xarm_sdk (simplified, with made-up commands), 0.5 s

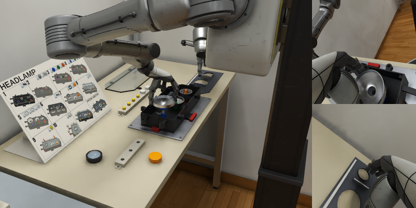R 341 -602 68, 0 0 -100, 0 -100 0, 104, tips 8 -20 128, 25 123 129, 7 123 129, -11 124 125. L 353 -141 109, 0 0 -100, 62 78 0, 82, tips 11 -2 134, 26 -100 136, 7 -101 135, -11 -46 60. Base. Camera -113 905 694, 38 -80 -47, -90 -43 -1
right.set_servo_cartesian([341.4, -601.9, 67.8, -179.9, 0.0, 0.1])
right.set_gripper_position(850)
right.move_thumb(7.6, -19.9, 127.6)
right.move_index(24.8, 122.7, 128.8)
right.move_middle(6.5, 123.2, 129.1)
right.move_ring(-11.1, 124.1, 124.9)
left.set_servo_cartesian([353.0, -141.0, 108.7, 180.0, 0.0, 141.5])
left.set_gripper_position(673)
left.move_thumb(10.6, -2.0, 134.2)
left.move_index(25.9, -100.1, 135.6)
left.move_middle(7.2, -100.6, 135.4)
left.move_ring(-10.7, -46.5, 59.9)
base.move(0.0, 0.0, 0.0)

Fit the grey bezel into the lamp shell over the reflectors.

right.set_servo_cartesian([341.4, -602.1, 67.8, -179.9, 0.0, 0.1])
right.move_thumb(7.3, -20.1, 127.5)
right.move_index(24.8, 122.8, 128.7)
right.move_middle(6.6, 123.3, 129.6)
left.set_servo_cartesian([353.7, -139.5, 80.7, 180.0, 0.0, 141.5])
left.set_gripper_position(550)
left.move_thumb(10.6, -13.0, 134.3)
left.move_index(25.5, -95.9, 136.0)
left.move_middle(7.1, -93.9, 134.8)
left.move_ring(-10.7, -46.3, 60.1)
base.move(0.1, 0.1, 0.0)
